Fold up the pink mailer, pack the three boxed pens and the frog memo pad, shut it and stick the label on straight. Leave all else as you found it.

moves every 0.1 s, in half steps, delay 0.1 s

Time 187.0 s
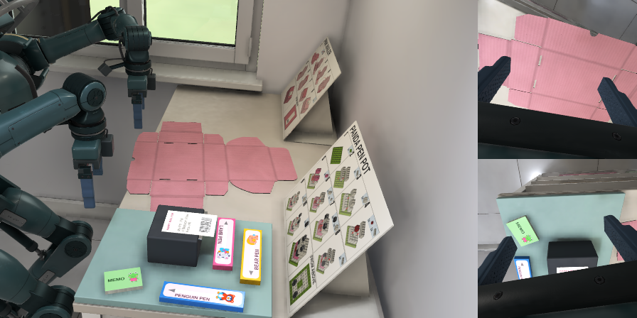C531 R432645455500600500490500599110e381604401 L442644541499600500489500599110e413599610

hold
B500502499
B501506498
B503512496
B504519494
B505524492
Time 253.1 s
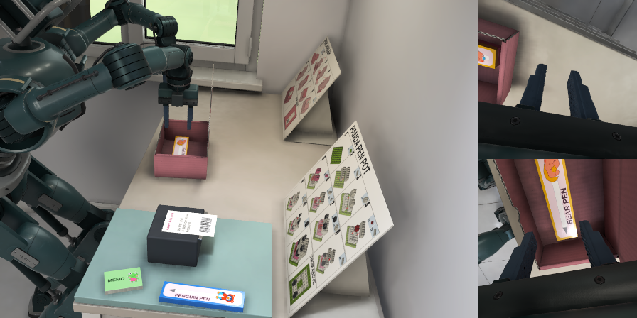C531 R466660559500600500600500500055e444588488 L451656617500600501491499600028e403605674

R504500363500500500500
R504500363
R504500363e446516387
R501500362e439520394
R504500363499504498507e433528400
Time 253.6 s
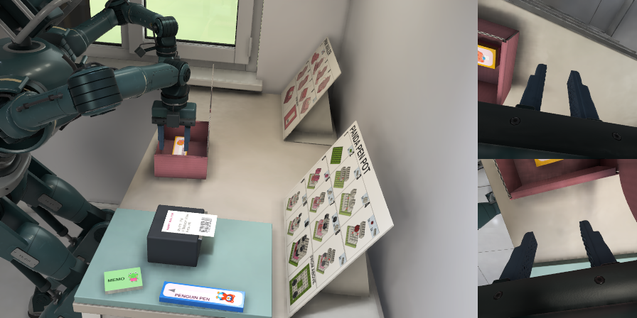C531 R466660523500600501600500500055e434590457 L451656617500600501491499600028e403605674

R513502369501526497500e433534412
R523504379502552496500
R530502382504566495500e442550435
R532502381505568492500e445554442
R529504380505566492500
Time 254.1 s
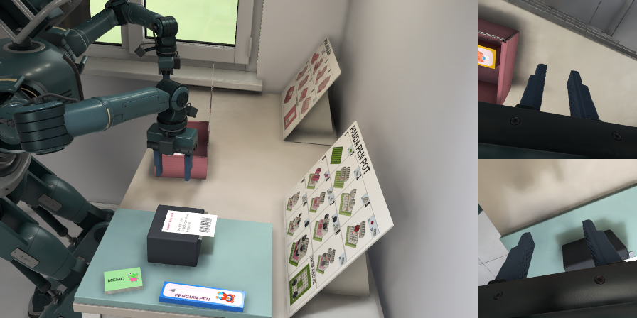C531 R470660491503600503595498470062e417600434 L451656617500600501491499600028e403605674

R528504383505566492500
R530504382506566494500
R529502380504566495500
R529502380504568495500
R528502383505566492500
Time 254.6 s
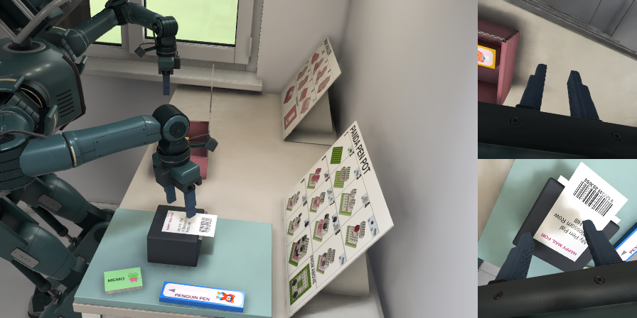C531 R477661460512599504562496421062e404612424 L451656617500600501491499600028e403605674

R528504383505566492500
R530504382506566494500
R530504382506566494500
R528502390505562492500
R517500433501540494500
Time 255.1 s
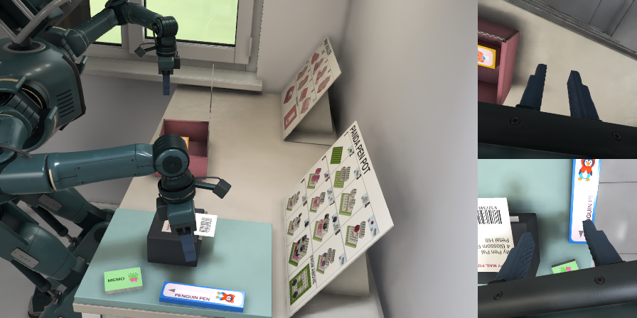C531 R485662429518598500506499400062e400616422 L451656617500600501491499600028e403605674

R508500476
hold
R501498502
R501504502
R511534503500500500500
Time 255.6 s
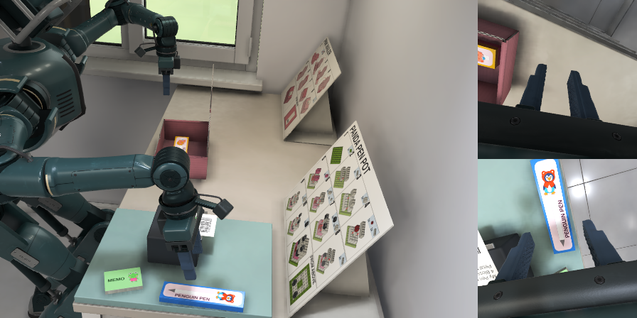C531 R487662420521598497488500401062e401616422 L451656617500600501491499600028e403605674

R521566503
R525582503
R525580503
R515566502
R507550500500502500479
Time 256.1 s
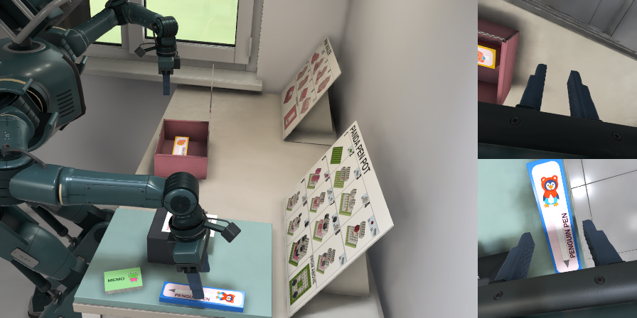C531 R491677421520598497488500401062e405618424 L451656617500600501491499600028e403605674

R500528500
R500512500
R500504500
hold
hold
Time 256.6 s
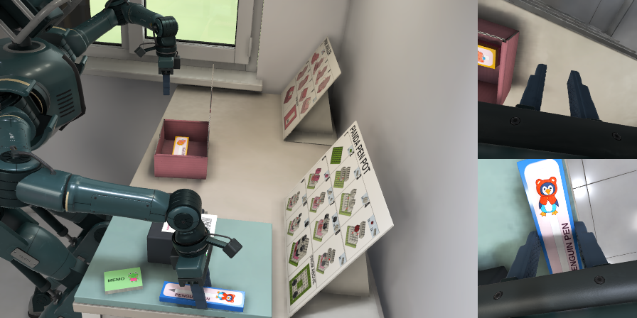C531 R492684421520598497488500401043e407619424 L451656617500600501491499600028e403605674

R500502500500500500497
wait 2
R500458500
R498414504
R491384515
R482386532500494500500
R474424568500468500500
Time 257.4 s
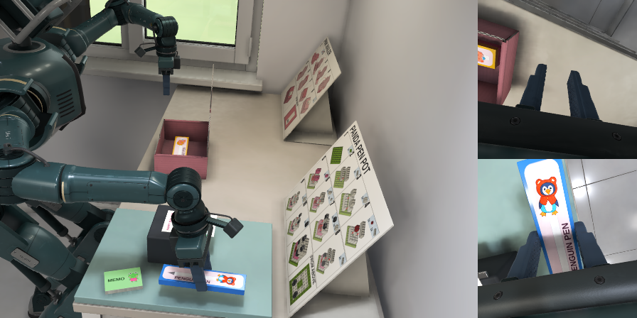C531 R492670422521598497488500401043e405617424 L451656617500600501491499600028e403605674

R468470600500440500500
R466498618500424500500
R463500622500420500500e494496499
R462500623500420500500
R462498623502420499500
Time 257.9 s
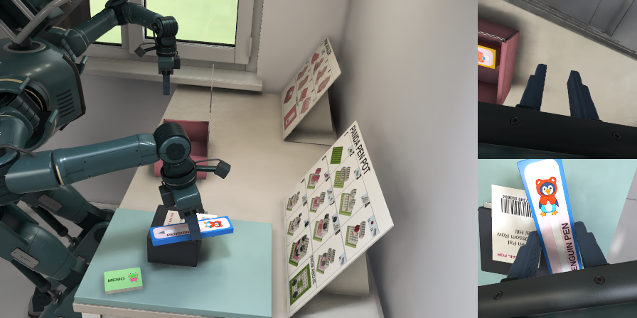C531 R484660446520598507536499407043e401616422 L451656617500600501491499600028e403605674

R462500623501420502500
R462500623501422502500
R463500625501422502500
R462500623503422501500e545470526
R460500622502422499500e552468534
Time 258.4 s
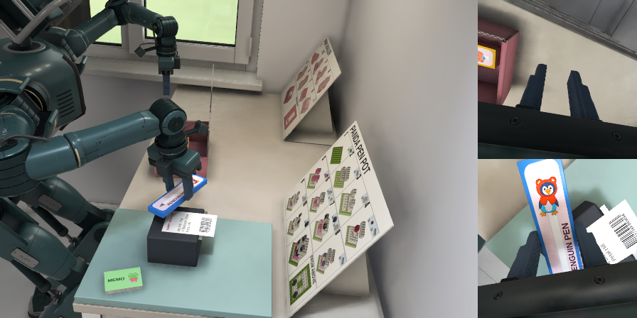C531 R474659478510598518588500453043e407613425 L451656617500600501491499600028e403605674

R462500620502426499500e556466540
R475500622501452502500
R488500623501482502500
R496500625
R496500625e566464579
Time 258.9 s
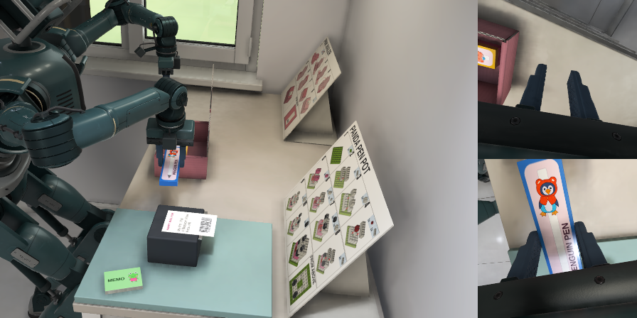C531 R466659510500598520600500501043e423604437 L451656617500600501491499600028e403605674

R496500625
R496500625
R496502625
R496504623
R504514623e542492608
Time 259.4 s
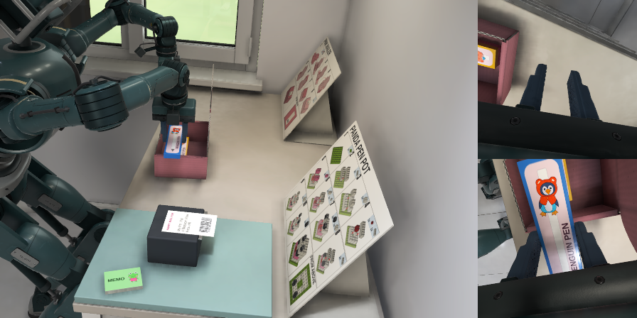C531 R465659542500598520600500501043e440597461 L451656617500600501491499600028e403605674

R510534614e536504607
R513566577e531526575
R512590538e524542539
R508580509e516536518
R504552500
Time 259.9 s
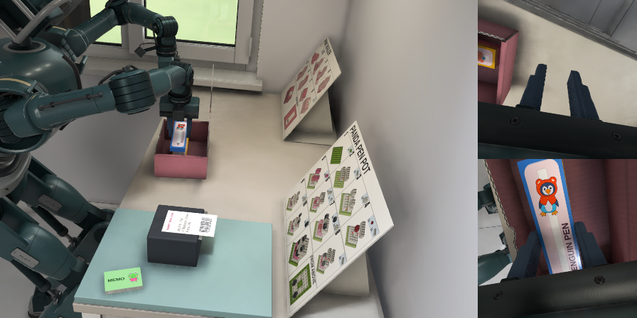C531 R467672565500598520600500501043e449600484 L451656617500600501491499600028e403605674

R503528498
R502520499502500499512
hold
hold
hold
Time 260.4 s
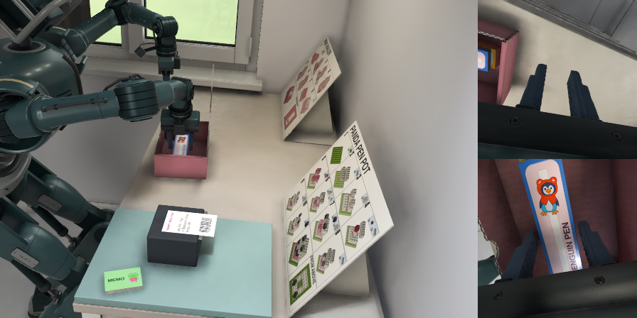C531 R467680566500598521600500501055e450604484 L451656617500600501491499600028e403605674

hold
hold
R500456500
R498414497
R494398487
R488414470
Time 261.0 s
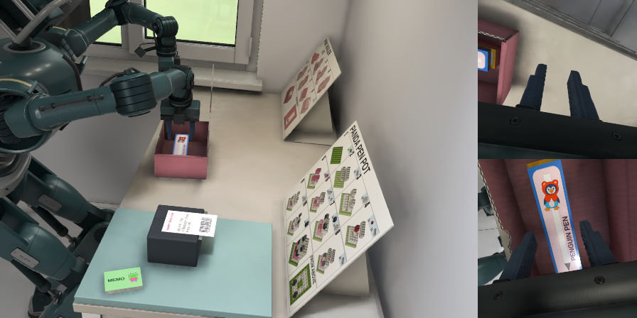C531 R467669565501598521600499500055e449601483 L451656617500600501491499600028e403605674

R493448429e472476433
R498480388e464494397
R502498364e455512379
R503500361e447518385
R502500364e439524392
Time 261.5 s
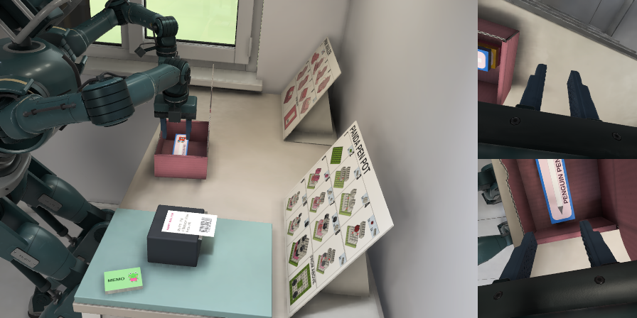C531 R466660541500598522600499500055e441596463 L451656617500600501491499600028e403605674

R502500364e432528399
R501500362e427534406
R499502363498504501518e423538414
R489502365498524501500e413540422
R478504370497546502500
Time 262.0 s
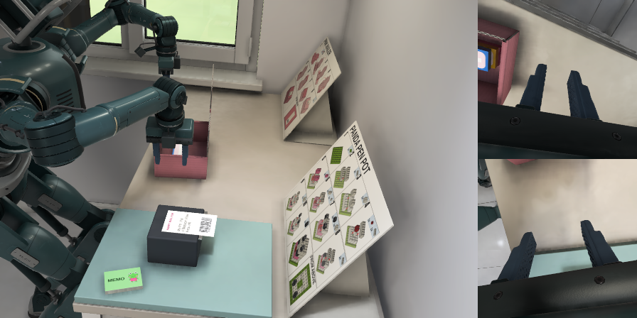C531 R466659506501598522600500498062e422604436 L451656617500600501491499600028e403605674

R471504372497560502500
R470504373497562502500
R470506373497562502500
R470504373497562502500
R469504371498562501500
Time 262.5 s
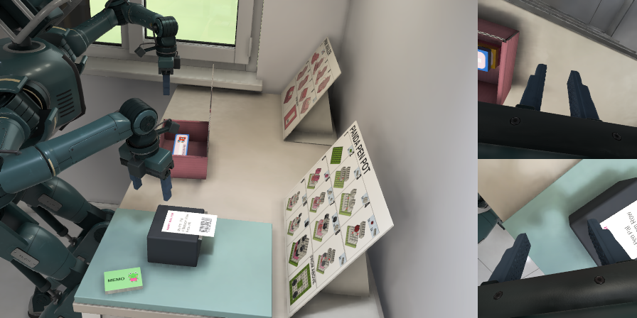C531 R458660474510598518586501449073e396619420 L451656617500600501491499600028e403605674

R469504371498562501500
R469504371497562502500e428560498
R469504371497562502500e439560505
R467504372498562501500e443544507
R470504380498558501500e449518506
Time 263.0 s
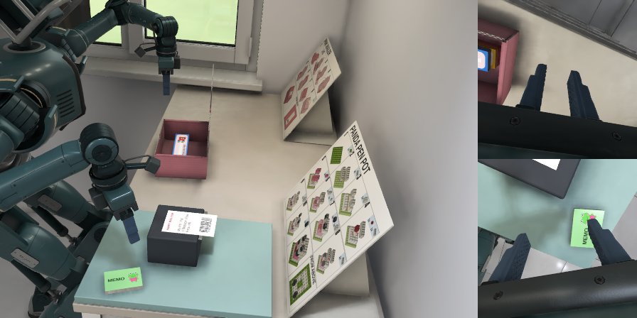C531 R450661441517598510547501412073e375636419 L451656617500600501491499600028e403605674

R479504421497538502500e466500502
R494500468497516502500e493494500
R501500494498504501500
hold
R502504499
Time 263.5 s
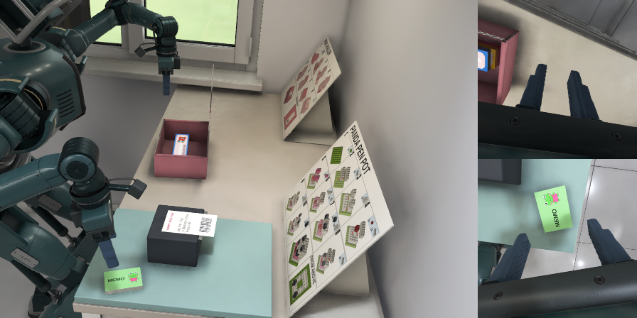C531 R446662428518598505526500403073e368638419 L451656617500600501491499600028e403605674

R508534505
R514566510
R516584514
R516582514e494504501
R510566508e497506502
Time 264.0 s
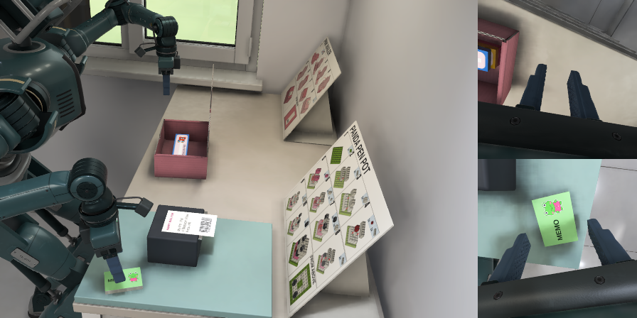C531 R449675430518598505526500403073e366638419 L451656617500600501491499600028e403605674

R504548502500500500479e494506501
R500528500
R500514500
hold
hold
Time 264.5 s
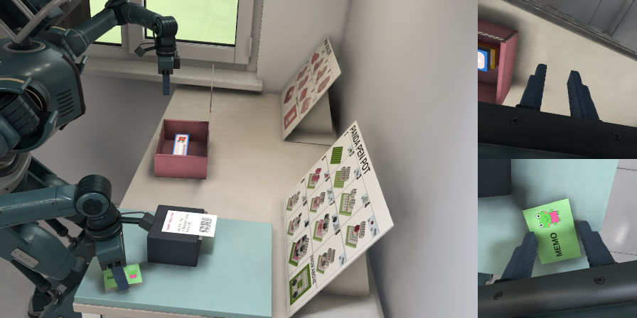C531 R450683432518598506526502403053e366639420 L451656617500600501491500600028e403605674

R502512492496502500497
hold
R500512493496500500497
hold
R500512496497500499500
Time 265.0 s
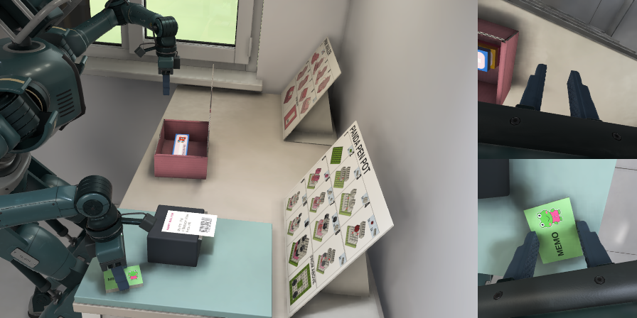C531 R450683431518598506526501403049e366639420 L451656617500600501491499600028e403605674

hold
hold
R500502496
R498492497496500500525
R496490500496494500500
R495494508498490501500
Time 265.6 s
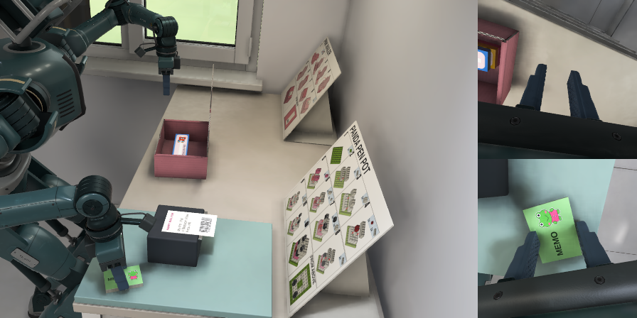C531 R450682431518598506526501403051e366639420 L451656617500600501491499600028e403605674

R496508505
R498518501
R500516500
R500510500
hold
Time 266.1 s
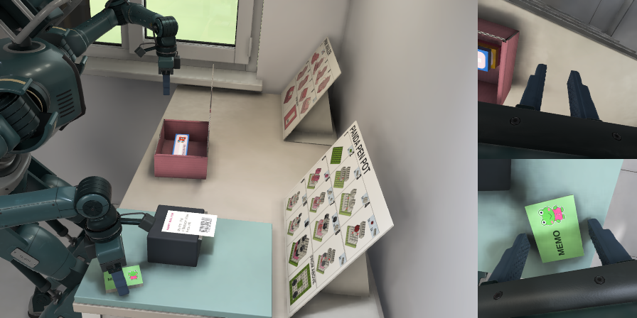C531 R449684432517598506530500405074e365639420 L451656617500600501491499600028e403605674

R500502500
R500500500500500500497
hold
R500500500500498500497
hold
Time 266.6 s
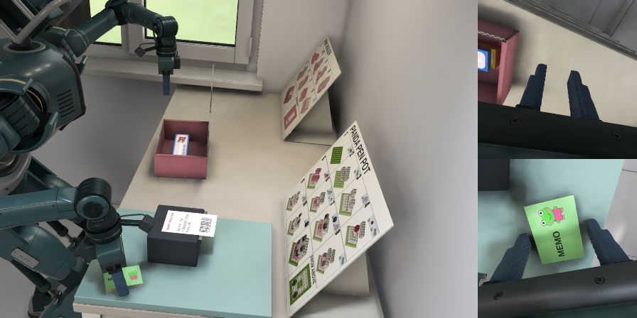C531 R449685432517598506530500405071e365639420 L451656617500600501491499600028e403605674

R500500500500500500497
hold
R500500500500500500497
hold
R500500500500500500497
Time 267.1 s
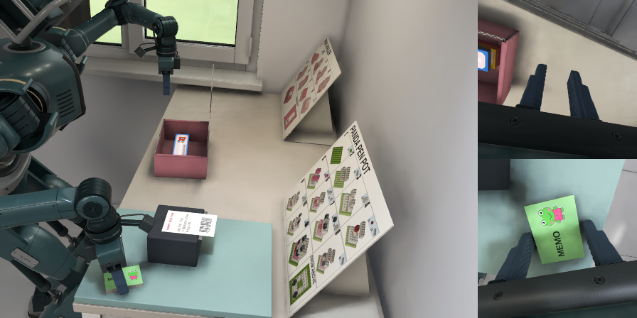C531 R449685432517598506531500405062e365639420 L451656617500600501491499600028e403605674

hold
R500500500500500500497
hold
R500500500500500500497
hold
hold
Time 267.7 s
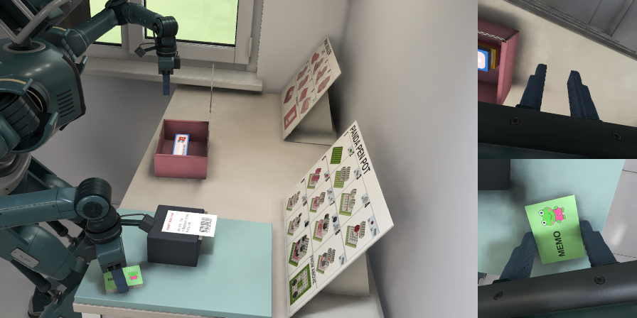C531 R449685432517598506531500405055e365639420 L451656617500600501491499600028e403605674

hold
R500458500
R499414503e515500498
R493386516e524500497
R486386535500494500500
R487426570500472500500
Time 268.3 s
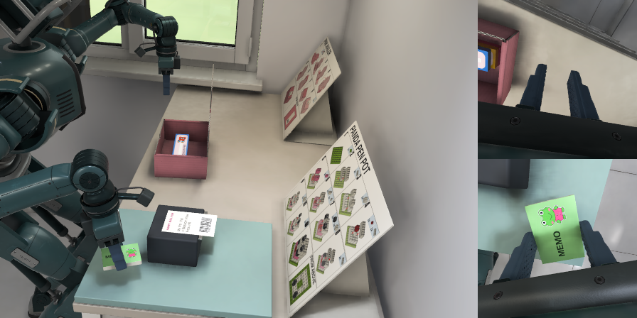C531 R448667434518598506531500405055e368638419 L451656617500600501491499600028e403605674

R495470605500446500500
R499494623500432500500
R499498626500430500500
R497498627501430502500
R497498627501428502500
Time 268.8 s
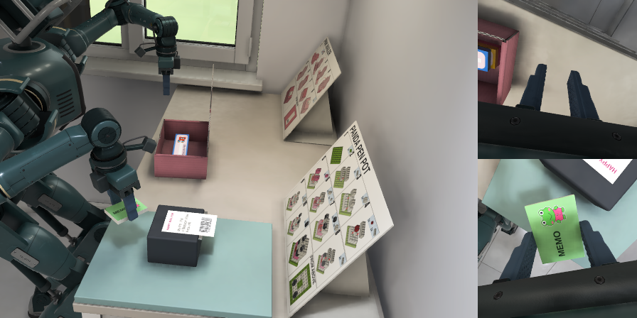C531 R446660461513598513573499431055e377632418 L451656617500600501491499600028e403605674

R497498627502428499500
R497498627502430499500
R497498627503430501500e599434530
R502498628503432501500e604426541
R519498628502456499500
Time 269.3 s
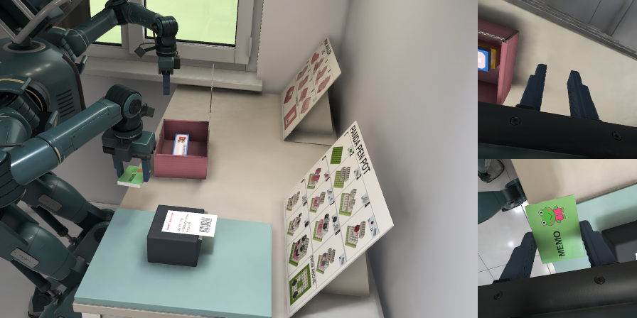C531 R445659493502598518599500487055e399618422 L451656617500600501491499600028e403605674

R536502629
R546502629503498501500
R547502628
R547502628e590464606
R547502628e579468615
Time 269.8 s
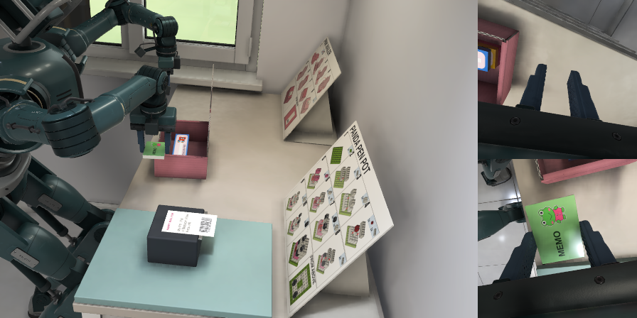C531 R455659526499598517600500501055e428603442 L451656617500600501491499600028e403605674

R549502627e569480617
R546504627503500501500e560492618
R534518625
R522536618
R516570582
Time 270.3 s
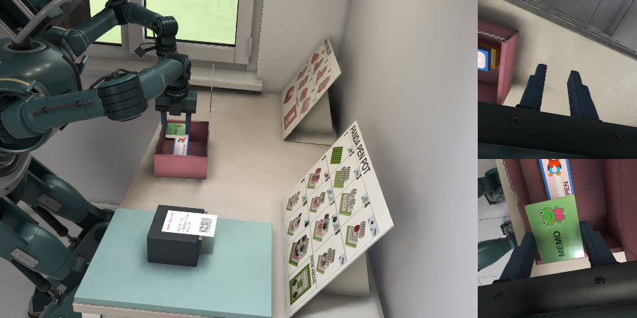C531 R465661557499598518600501501055e446598473 L451656617500600501491499600028e403605674

R514594541
R507576512502502499500
R504540502502502499511
R501512502
R502506499
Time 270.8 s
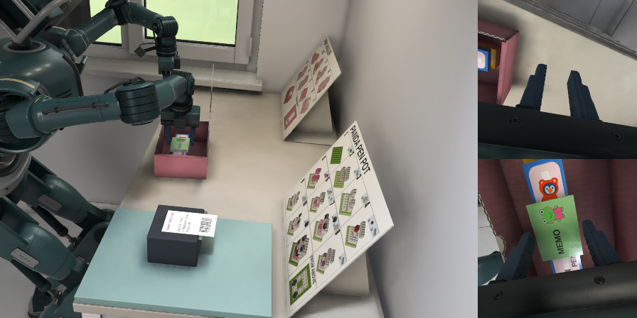C531 R467677566500598518600500500065e451606484 L451656617500600501491499600028e403605674

hold
hold
hold
R500456500
R499416498e485456491
R493408488
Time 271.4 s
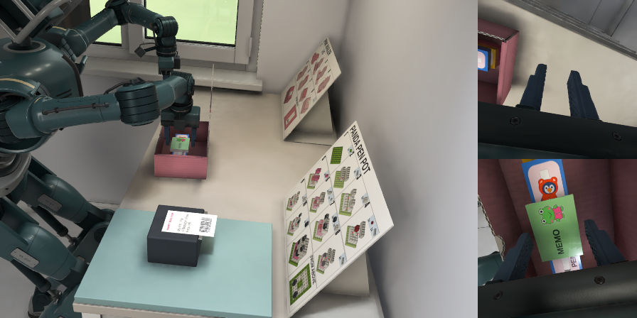C531 R467675565500598518600500500066e451605484 L451656617500600501491499600028e403605674

R489428479499500498460
R496420474493500488460
R501400476487502475460
R503388479483502468460
R505386478483502468460e456422509
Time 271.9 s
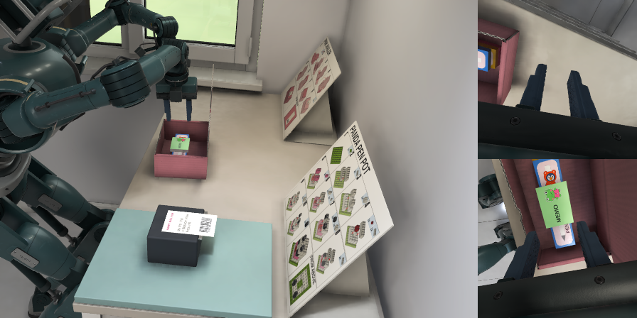C531 R466651561509599514600491500043e445592480 L451656617500600501491499600028e403605674

R507386477483502468466e451428509
R512386481487502468500e453436508
R536388501498500466500
R563398525511496465500
R584440551514490470500
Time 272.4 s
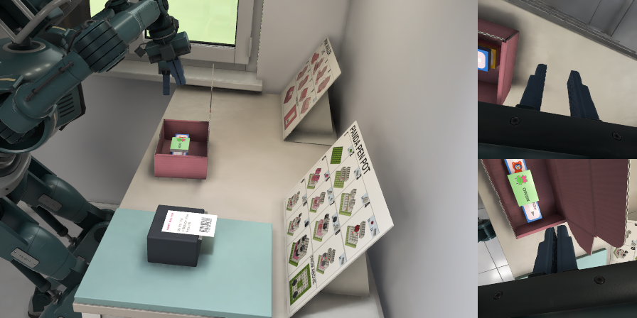C531 R471621557538593503593462500000e433575482 L451656617500600501491499600028e403605674

R595480573512488478500
R602506585511486484500
R602508587511486484500
R601508586511486484500
R594508578511486484500
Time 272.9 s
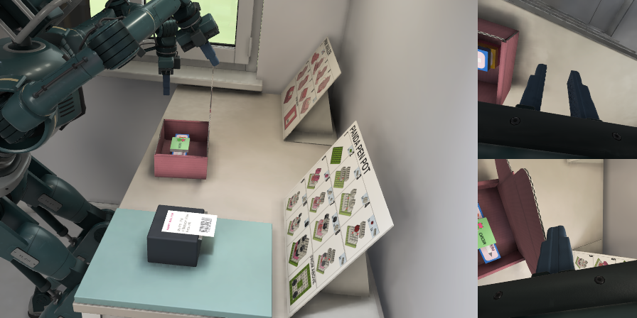C531 R495613574554582517583444505000e438579495 L451656617500600501491499600028e403605674

R561508552507490489500
R524504520
hold
hold
hold
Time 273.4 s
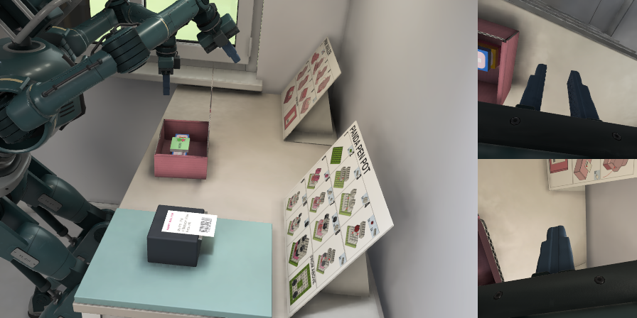C531 R507613585559577525578438508000e442584506 L451656617500600501491499600028e403605674

hold
R498502501
hold
R500502500
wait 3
B498503498
B492509492
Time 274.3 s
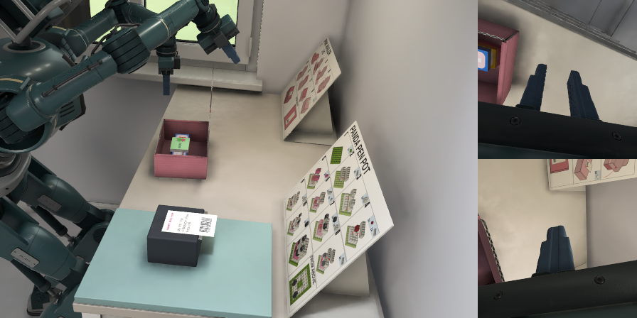C531 R507614585559577525578438508000e442585505 L451656617500600501491499600028e403605674

B483517484
B476525477
B474528475
B475527476
B480522481
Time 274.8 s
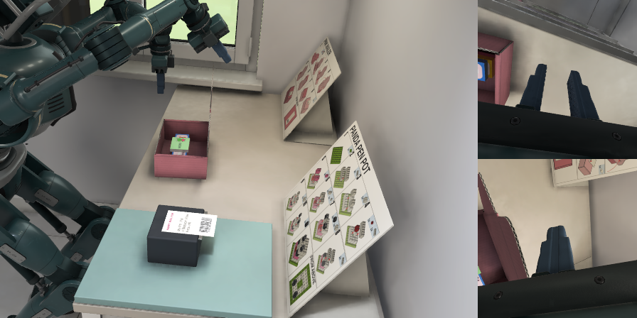C531 R499614585561577521578438503000e429585509 L445656620500600501497499600028e401605680

B488513488
hold
hold
hold
hold
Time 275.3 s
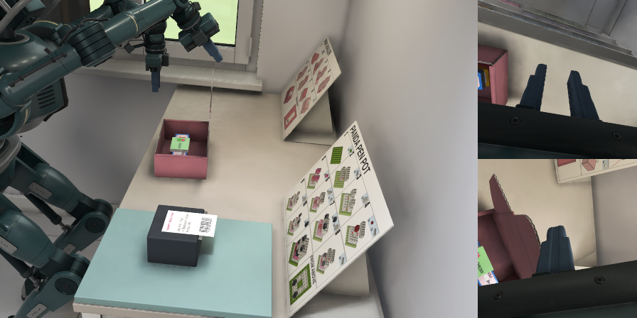C531 R495614585561577519578438500000e422585512 L442656622500600501501499600028e400605684

hold
hold
R503500505 L534484512481472507503
R506502510500502500500 L565466525463442516500
L584458532453428520500
